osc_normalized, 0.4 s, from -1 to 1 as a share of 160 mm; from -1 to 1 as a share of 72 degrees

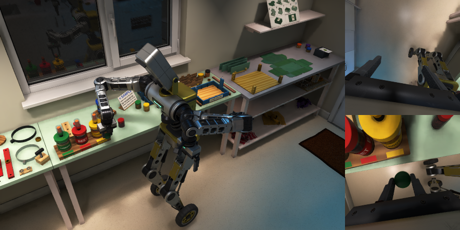R 370 -205 128, 0 -25 -97, -100 3 0, 41. L 222 412 335, 0 0 -100, 0 -100 0, 110. Base. Camera 815 1066 1307, -48 -62 -62, -80 60 1

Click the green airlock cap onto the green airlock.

[0.160, -0.103, 0.229, 0.000, -0.001, 0.040, 0.43, 0.000, 0.000, 0.000, 0.000, 0.000, 0.000, -1.00, 0.000, 0.000, 0.000]
